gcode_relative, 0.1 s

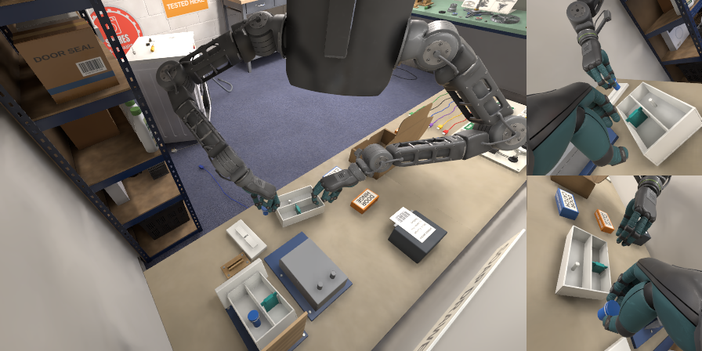R 394 -127 897, 14 3 -99, -23 97 -1, 20, tips 15 29 124, 23 64 125, 6 64 125, -10 42 56. L 299 56 899, 22 -18 -96, -51 82 -27, 40, tips 15 -19 124, 24 -74 125, 6 -74 125, -10 -40 66. Base. Camera 864 96 1602, -62 -29 -72, -37 93 -6

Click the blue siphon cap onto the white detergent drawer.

T1 G91 G1 X-20.3 Y12.0 Z0.2 A0.0 B0.4 C5.5 S5.3
T2 G91 G1 X0.0 Y0.0 Z0.0 A0.0 B0.0 C0.0 S40.4
